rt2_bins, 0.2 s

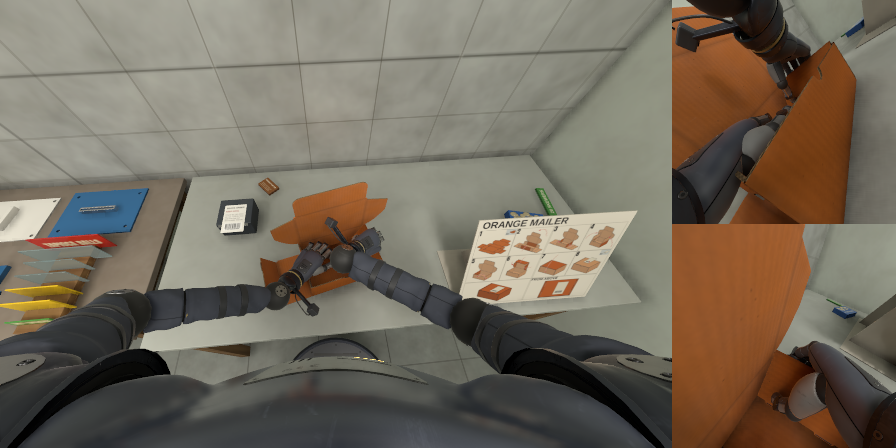R 506 -88 49, 42 9 -90, 46 -88 13, 39, tips 15 27 123, 21 83 125, 4 79 125, -12 87 121, -28 90 109. L 434 48 3, 39 -23 -89, -73 52 -45, 0, tips 64 -96 80, 23 -81 105, 4 -84 111, -13 -78 106, -32 -69 91. Base. Head 0 58. Camera 117 -1 766, 53 0 -85, 0 -100 0

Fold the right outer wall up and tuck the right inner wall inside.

0 128 127 128 128 128 128 164 128 128 128 128 128 128 128 128 128 128 128 128 128 128 128 127 128 130 128 128 128 255 128 128 128 128 128 128 128 128 128 128 128 128 128 128 128 128 128 128 128 128
